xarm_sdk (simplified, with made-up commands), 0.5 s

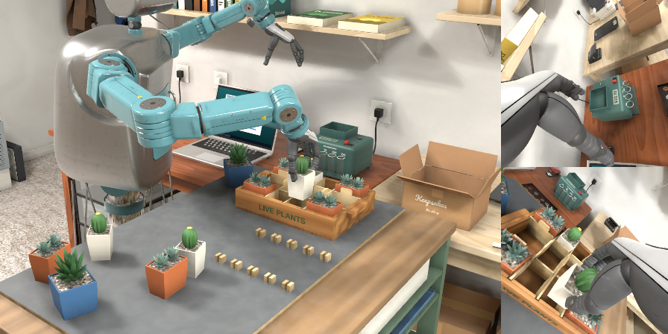R 571 -314 145, 1 -1 -100, 50 87 0, 45, tips 15 16 125, 21 76 125, 4 76 126. L 468 400 264, 0 0 -100, -100 0 0, 96, tips 15 12 123, 21 -106 124, 4 -106 125. Base. Camera 611 -1666 695, -11 92 -37, 99 12 1
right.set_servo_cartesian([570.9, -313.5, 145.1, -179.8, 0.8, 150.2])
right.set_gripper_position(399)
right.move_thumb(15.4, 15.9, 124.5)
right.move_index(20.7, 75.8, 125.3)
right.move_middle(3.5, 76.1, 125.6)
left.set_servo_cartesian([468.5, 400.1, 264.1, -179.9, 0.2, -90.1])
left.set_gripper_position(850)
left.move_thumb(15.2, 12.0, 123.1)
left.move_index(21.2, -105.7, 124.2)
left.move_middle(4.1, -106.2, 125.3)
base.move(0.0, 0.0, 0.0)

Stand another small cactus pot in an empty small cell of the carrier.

right.set_servo_cartesian([571.0, -313.0, 91.2, -179.8, 0.8, 150.3])
right.set_gripper_position(267)
right.move_thumb(16.4, 30.7, 122.5)
right.move_index(20.4, 66.5, 123.7)
right.move_middle(3.7, 70.8, 124.5)
left.set_servo_cartesian([468.3, 400.3, 264.2, -179.8, 0.2, -90.1])
base.move(-0.1, -0.1, 0.0)
